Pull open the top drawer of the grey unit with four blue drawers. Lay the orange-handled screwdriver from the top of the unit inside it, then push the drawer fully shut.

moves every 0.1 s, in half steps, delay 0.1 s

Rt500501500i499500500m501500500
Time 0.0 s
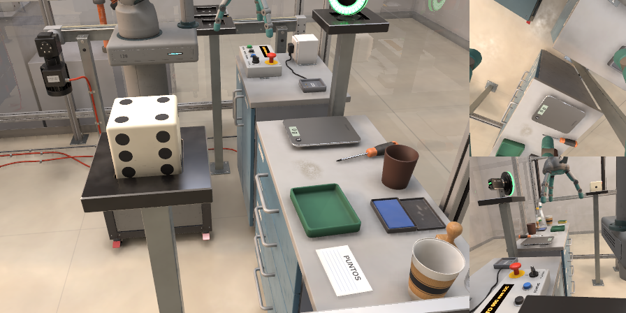C534 R510598598500600500599500512184t500394679i591553679m409553679e421488644

R498506488t500512500i490494500m510494500
R498516468500500497500
R496528444501500494500t500510499i491495499m509495499
R496540424501500492500t500507499i491495499m509495499
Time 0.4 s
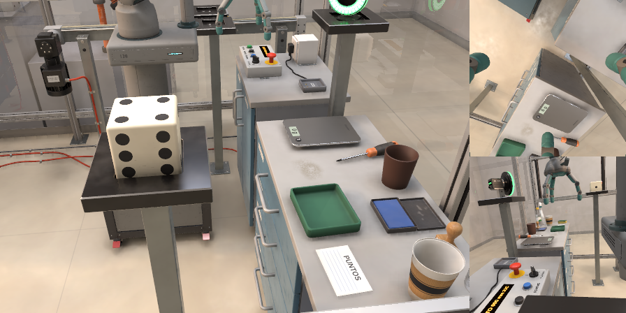C534 R509602592502600500599498512166t500407679i580546679m420546679e424489642

R495548410501500489500t500506500i490494500m510494500
R494550403501500489500t500506500i490494500m510494500
R494550400498500488500t500506500i489494500m511494500
R493552401498500488500t500507500i490494500m510494500
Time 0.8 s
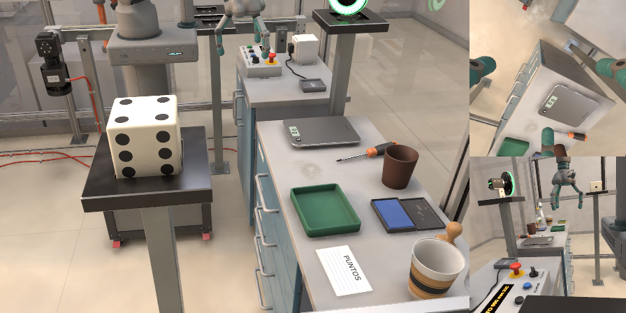C534 R509611574509600502599491512144t500415679i569540679m431540679e429491636

R493550401498500488500t500508500i490494500m510494500
R493550401500500490500t500509500i489494500m510494500
R494550403500500490500t500509500i490494500m510494500
R494552403500502487500t500509500i490494500m510494500
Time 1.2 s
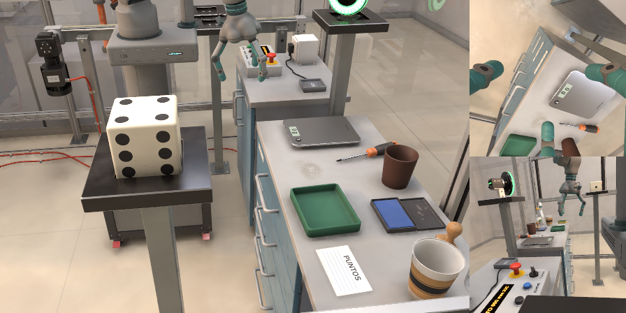C534 R507624549517598503598482512114t500427679i555532679m445532679e439499620

R494552400500502487500t500509500i490494500m510494500
R493552401498500488500t500510500i490494500m510494500
R494550403498500488500t500512500i490494500m510494500
R496550401500500490500t500512500i489494500m511494500
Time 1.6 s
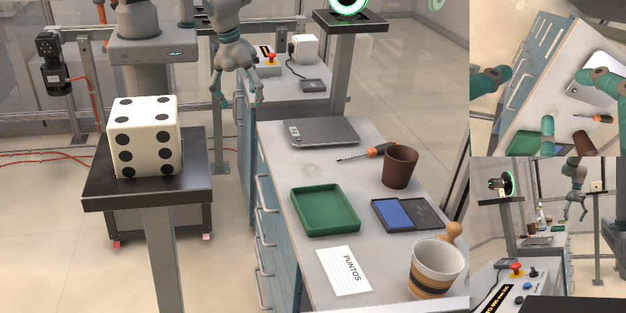C534 R506635528526596504596474511086t500440679i543524679m457525679e444510604

R496552401500500490500t500512500i496498500m505498500
R494552403500502487500t500512500i495497500m505497500
R497552403500502487500t500512500
R499556406498500488500t500503499i494496498m506496498
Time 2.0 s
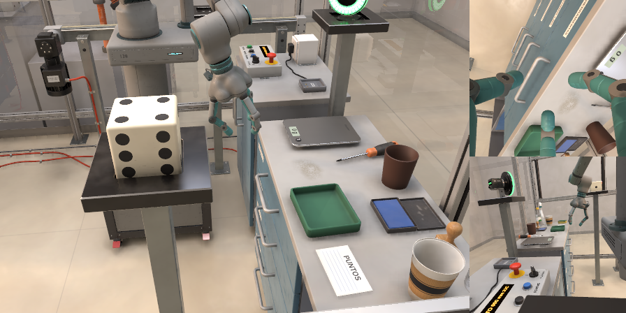C534 R505645509533594505594467511067t500454679i536521679m464521679e446521591

R504566418500500487500t500512496i482490493m518489493
R511576433500500487500t500505499i495497498m505497498
R518584452500502487500t500512497i488493495m511494495
R528584470500502487500t500497502i510506504m490506504
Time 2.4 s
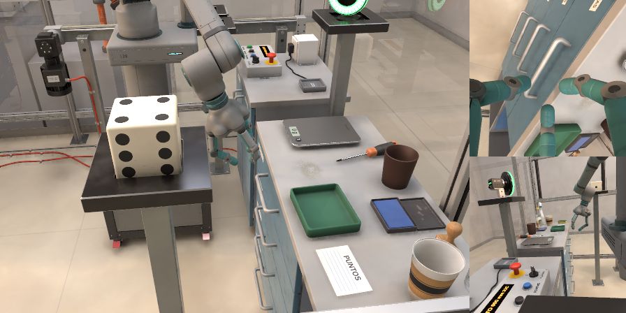C534 R507661492540591506591459511043t500464677i525514675m475514675e447542577

R524572486498500488500
R520552497
R514526499499502496500
hold
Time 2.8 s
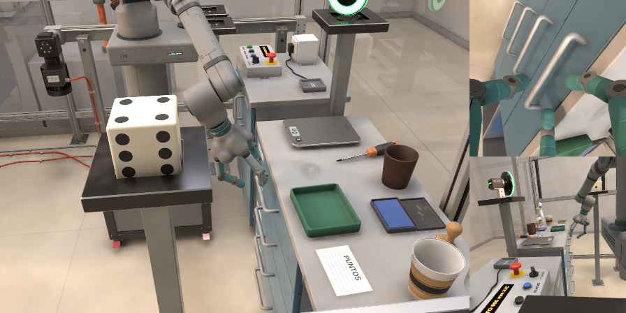C534 R512675489546588506588453510058t500461678i534519679m466519679e448559572

hold
hold
R501504502
R506518501
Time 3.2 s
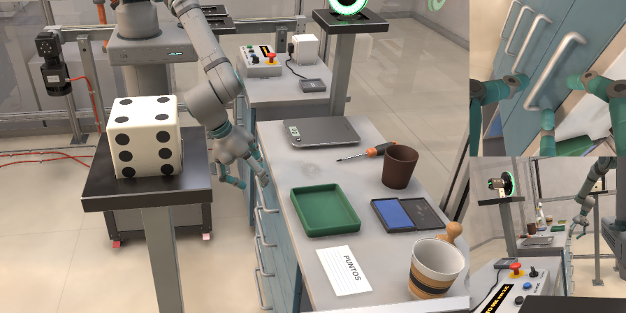C534 R512675489547588506588453510059t500461678i534520679m466519679e448559572

R511534501
R517550502
R521556501
R515554503
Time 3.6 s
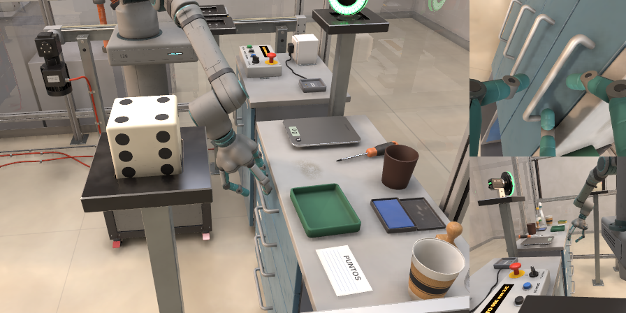C534 R515683489546588506588453510059t500461678i534520679m466519679e450566571

R508542501
R499528498
R489520499
R478510497
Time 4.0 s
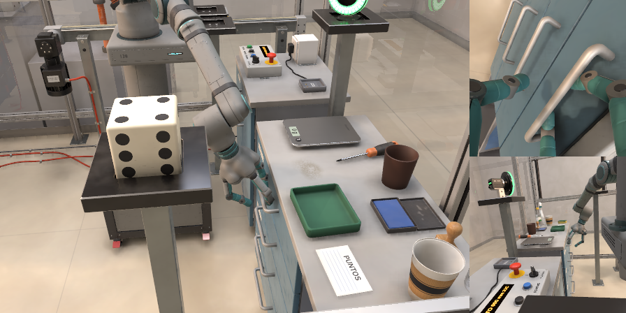C534 R515692489547588506588453510059t500461678i534521679m466520679e450576571

R470504498
R459502497i500496500
R447500494
R423500490500500500500i500489498m502492498
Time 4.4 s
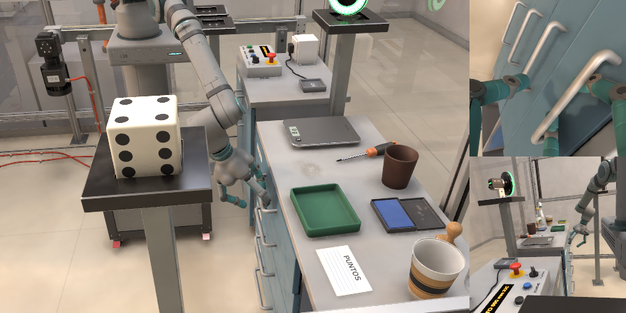C534 R511693489547588506588453510066t500461678i534528680m465528680e449574570

R410500490i499491498m502491498
R402500489i500491499m501492499
R399502488i500493499m500493499
R396502488i500493499
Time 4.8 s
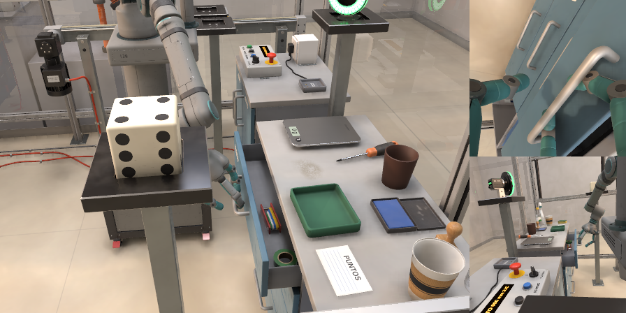C534 R492692486547588505588453510059t500461678i535520679m466520679e441569567

R394502489i499495499
R394500489m500497500
R397500490
R403502490i499497499m500498500
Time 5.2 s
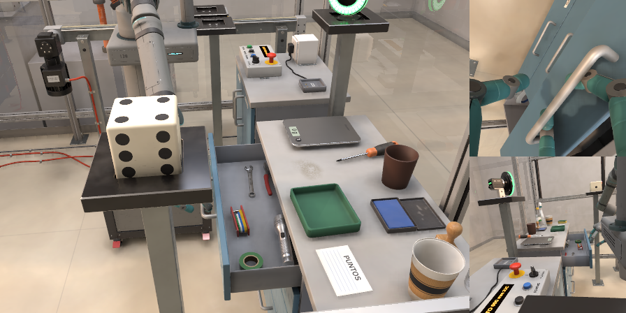C534 R468693484547588505587453510058t500461678i534518678m466518678e428565564

R411500491i499498500
R433500492m500499500
R455500495i500499500
R478500497m500501500
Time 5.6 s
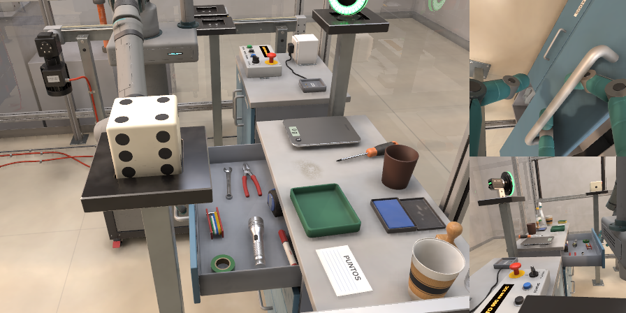C534 R454693482547588505587453510058t500461678i534517678m465517679e421565562

Rm500502500
Ri500500501
hold
R500494500t500505500i495497500m505498500
R501478502t500511500i488494499m510495500
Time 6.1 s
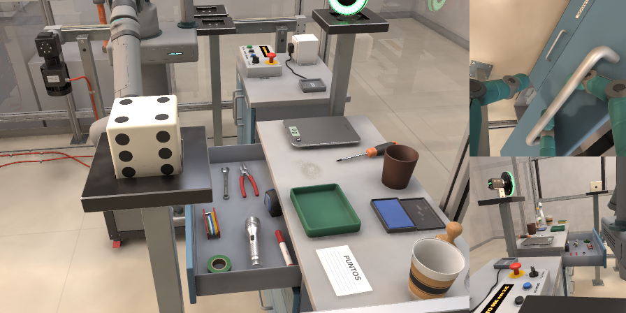C534 R453693482547588506588453510057t500462678i533518679m466519679e420565562

R503458500t500511500m510495500
R504430499500502500500t500504500i494497499m505497500
R506412501501506502500t500504501i496497500m505497500
R517410502503510500500t500506498i492495496m508495496
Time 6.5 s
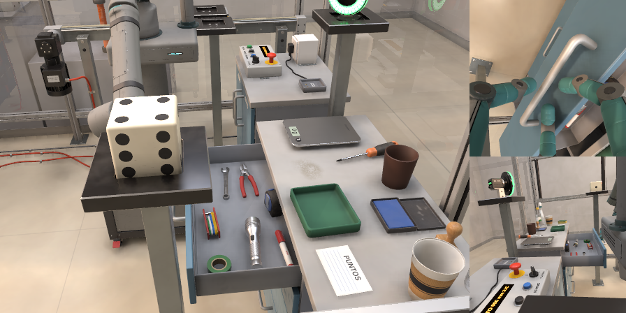C534 R454679482547588504588453508036t500472679i524514679m475514679e421553565

R532424508506514501500t500517492i479488488m521488488
R560442511508518501500t500500501i501500501m500500501
R585456514508522501500t500494503
R598468517508526501500t500492504i511506506
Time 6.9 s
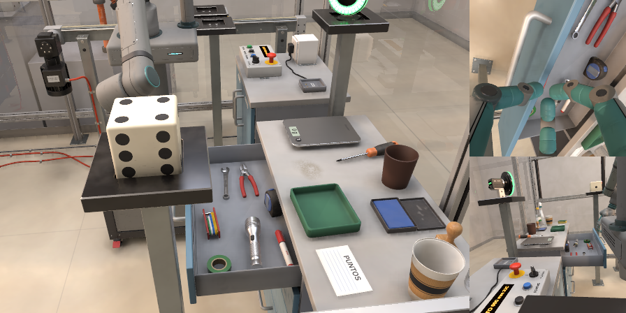C534 R463666484546589502588454496017t500479677i515509675m485509675e424544568

R602468516507528499500
R603470518507526499500
R603468518507526499500
R603470518507528499500
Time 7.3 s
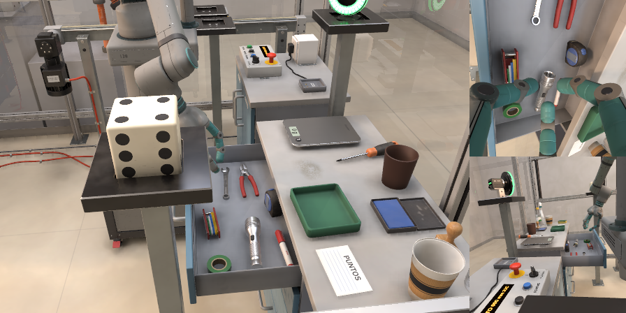C534 R489659488546589497585455473031t500474679i522513679m478513679e436537575

R602470516506528498500
R602474519506528498500
R603476520508528497500
R604478522508528497500
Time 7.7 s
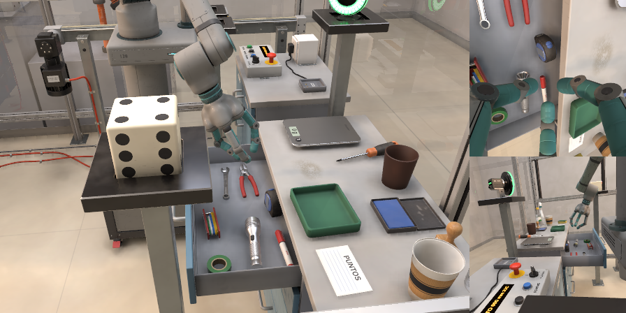C534 R509654491546589492578456455031t500474679i522513679m478513679e444535580

R603482523508528497500
R602486526508528497500
R604488528506528495500
R605490526506530495500
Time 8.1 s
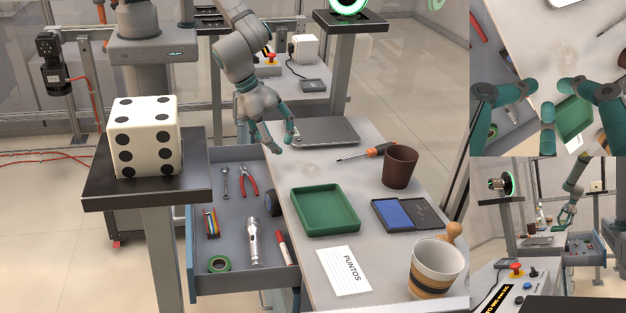C534 R531650496545588488565458437031t500474679i522513679m478513679e454535585

R603496530506530495500
R603498530506528495500
R603500530508528494500
R603502530507530492500
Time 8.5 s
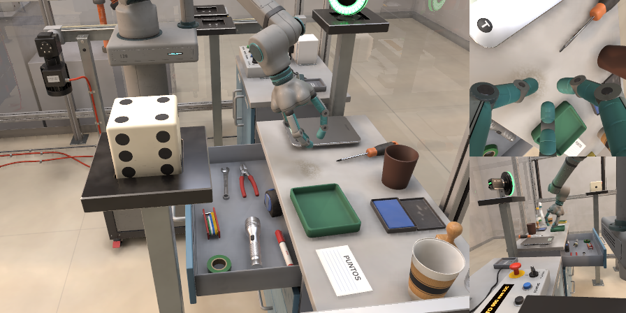C534 R554649502545588483549460422031t500474679i522513679m478513679e464540591

R603504530507528492500
R595516527505524493500
R583526518503520495500
R561528510502512496500
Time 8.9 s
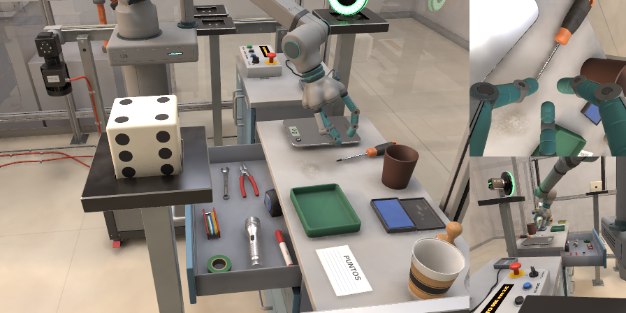C534 R578652508544587478529463412031t500474679i522513679m478513679e477556597

R538522503500506497500
R517512499
hold
R500498500
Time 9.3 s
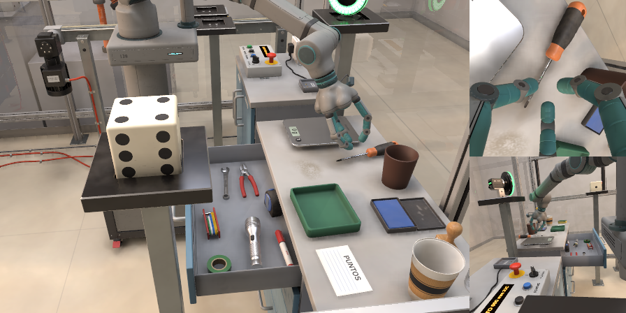C534 R583656508544587477526463411031t500474679i522513679m478513679e479563597

hold
R500502500
R503514498
R509526495
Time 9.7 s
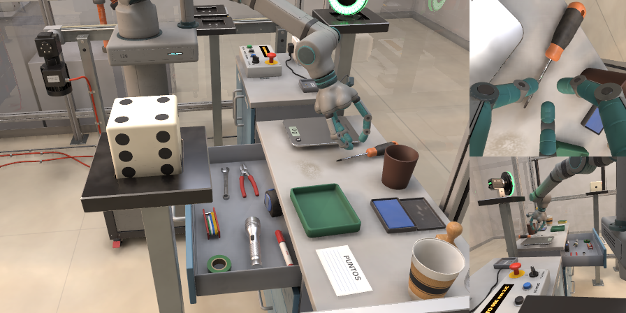C534 R584657508545586477526462411031t500474679i522513679m478513679e480564597

R511534494
R511534494
R509528495
R508520497
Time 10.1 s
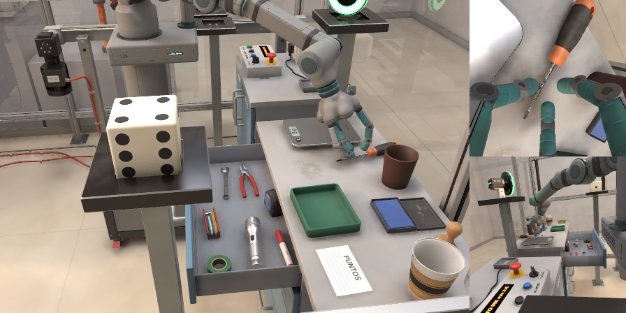C534 R585663507544587477526463411031t500474679i522513679m478513679e480574596

R503510498
hold
hold
Rt500504500i496498500m505497500
hold
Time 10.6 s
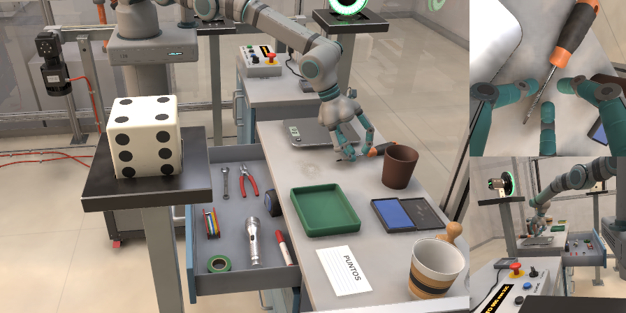C534 R586665507545586477526463411030t500475679i522513679m478513679e481579596

R500502500t500504501i495498500m505497500
Rt500504501i495497500m505497500
Rt500504500i496497500m505497500
Rt500506500i495497500m505497500
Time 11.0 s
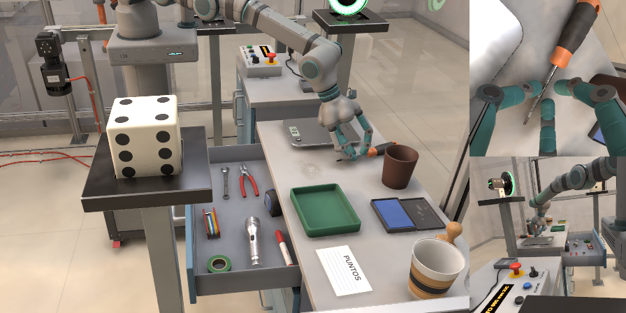C534 R586665507545586477526463411017t500481679i516510679m485509679e481580596

Rt500506500i495497500m505497500
Rt500505500i495497500m506497500
Rt500506499i495497499m506497499
Rt500506500i495497500m505497499
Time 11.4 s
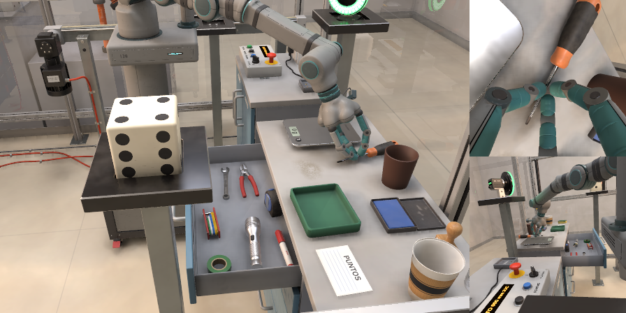C534 R586665507545586477526463411005t500488679i511506679m490506680e481580596

Rt500505500i495497500
Rt500505497i493496496m508495495
Rt500509495i488493493m512492493
Rt500508496i490494494m510493494
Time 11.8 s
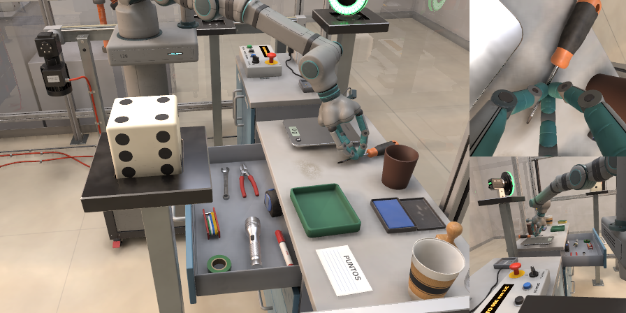C534 R586665507545586477526462411000t500491680i509505680m492505680e481579596

hold
hold
R500502500
hold
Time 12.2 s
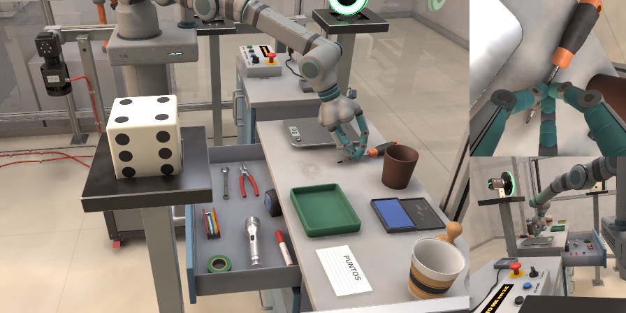C534 R586665507545586477526462411000t500491680i508505680m493505680e481580596

R500502503
Rt500508495i489494493m511493493
hold
R500502500t500510494i487493491m513491491
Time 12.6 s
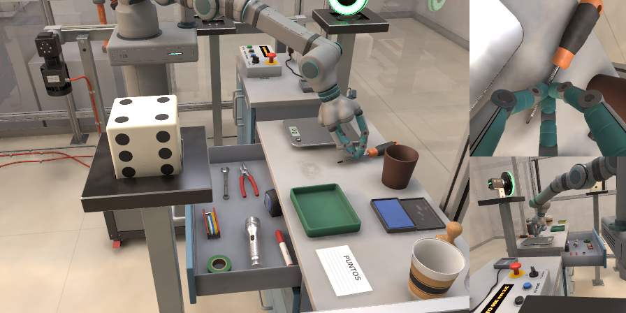C534 R586665507545586477526462411000t500492679i508505680m493505680e481579596

Rt500510494i485492490m514491490
Rt500512494i484491489m516490489
Rt500513493i482490488m517489488
R500504500
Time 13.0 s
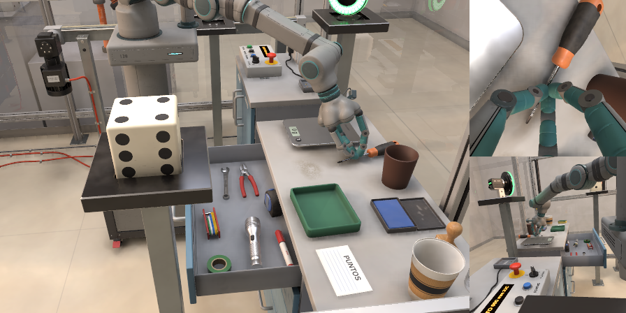C534 R586665507545586477526462411000t500493679i508505680m494504679e481579596

R498506501
R489506499
R476506496m517489488
R465506492t500509495i487492491m514491491
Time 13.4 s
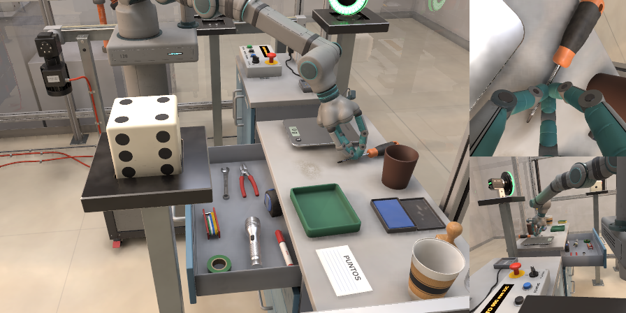C534 R585665507545586476526462411000t500493679i508505680m494505680e480578596

R463506491t500506497i490494494m509494494
R468504492t500507496i488494493m510493493
R478504495t500508495i487493492m511492492
R488502497t500509495i486492492m512491492
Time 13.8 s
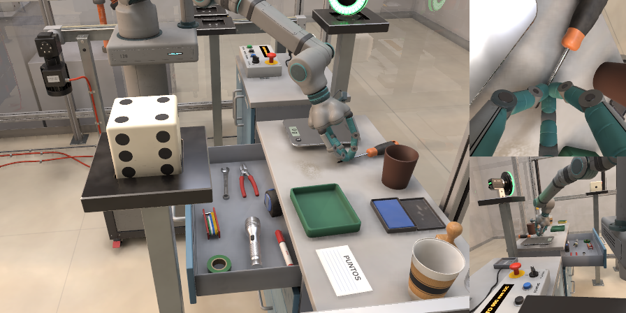C534 R579666505545586476526462411000t500492679i509505680m494505680e478569595

R494502499t500510495i485492491m513490491
Rt500511494i484491490m514490490
Rt500512493i483491489m516489489
R500500500502500499500
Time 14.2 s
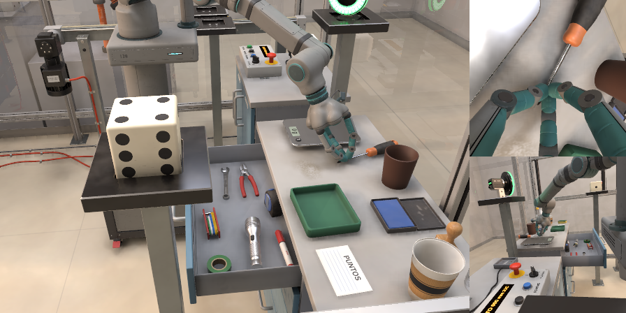C534 R578666505545586477526462411000t500492679i508505680m494505680e478567594

R504490502t500506495i489494492m509493492
R510480503502498496500t500495499i501501497m497500497
R518478504504494492500t500487500i510506499m489505499
R522486503503492490500i510506500m489506500
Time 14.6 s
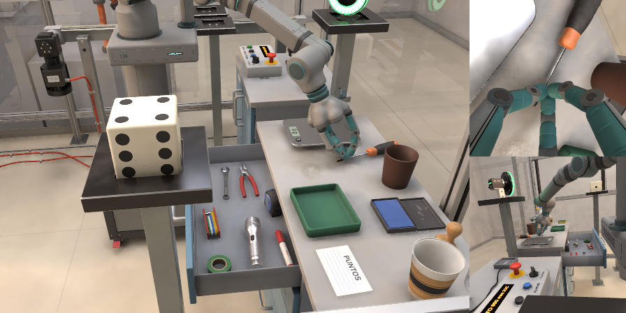C534 R580663505548585479527463411005t500486678i511506678m490506678e477567594

R525494506503492490500t500492501i508505501
R525494506504494489500
R525496506504494489500
R523500507504492489500
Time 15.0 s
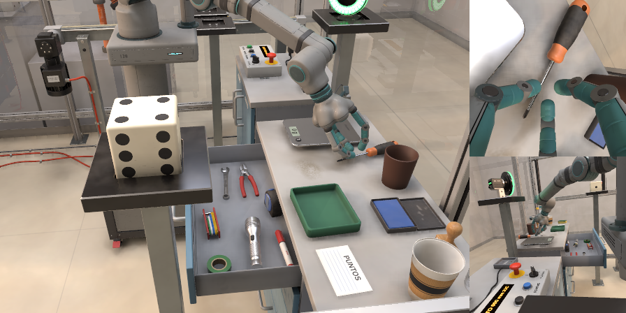C534 R585662507554582483528463411023t500479679i518511679m482511679e478570593

R522504505504494492500
R515514503502496493500
R510518503
R504516499
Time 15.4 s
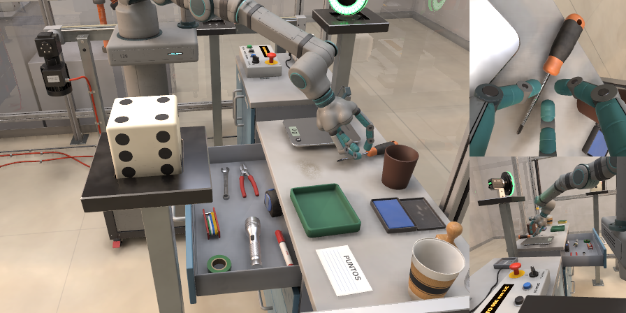C534 R589664508560579487530463412023t500478679i519511679m481511679e477580592

R503508500
hold
R500502500
R500502500
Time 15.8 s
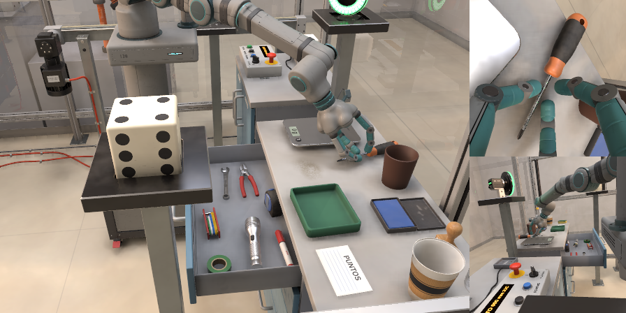C534 R590665508560579487530463412023t500479679i519511679m481511679e477582592

Rt500498500
Rt500504500i496498500m504498500
R498504501
R498506501i496497500m504498500
R500506500t500504501i496497500m504497500
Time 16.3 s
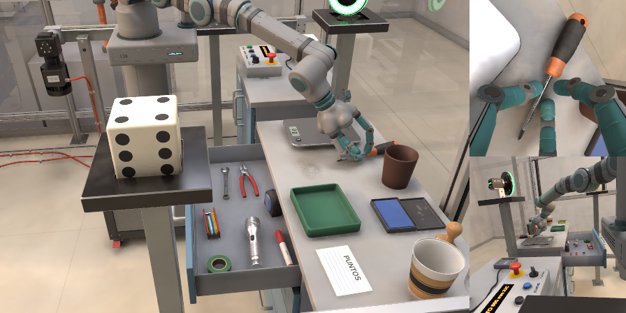C534 R590666508560579487530463412017t500483678i516509679m484509679e477582593

Rt500503501i496497500m504497500
Rt500498501i495498500m502499500
Ri495498499m500500499
Ri495497499
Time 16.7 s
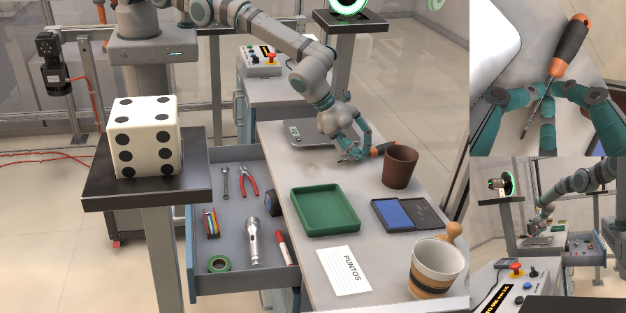C534 R590666508560579487530463412008t500487678i511506679m487508679e477583593

R498504501i496497500
Rt500499500i499499499m502499499
Rt500503499i495497496m506496497
Rt500504499m507496497
